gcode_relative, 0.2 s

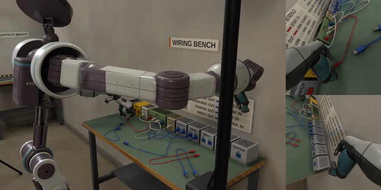R 763 -584 305, 15 -13 -98, 63 77 0, 14, tips 24 34 133, 26 83 136, 9 55 93. L 694 351 26, 24 16 -96, -59 81 -1, 14, tips 24 -34 133, 26 -82 135, 9 -54 93. Base. Camera -370 -1276 739, 58 77 -27, 80 -60 -2

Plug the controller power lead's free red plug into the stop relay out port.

T1 G91 G1 X0.0 Y0.0 Z0.0 A0.0 B0.0 C0.0 S14.1
T2 G91 G1 X0.3 Y0.3 Z-4.6 A0.0 B0.0 C0.0 S14.5
